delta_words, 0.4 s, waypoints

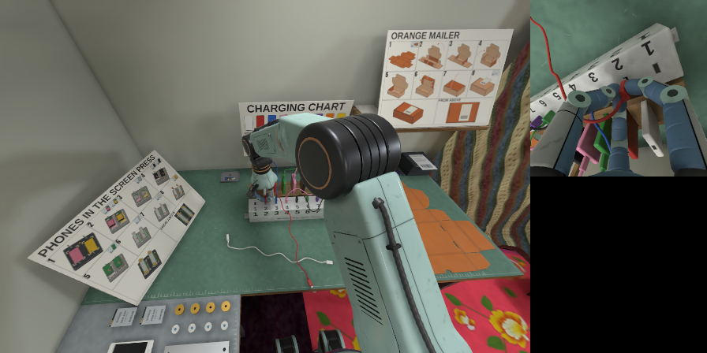R 9 582 460, 13 99 -6, -53 12 84, 2, tips 0 -4 146, 15 8 144, -5 5 145. Base. Camera 695, 0 71 71, 100 0 0

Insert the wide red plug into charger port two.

R down 6 tipaway 0 open 7t500519489i482489489m521486484 B500500500
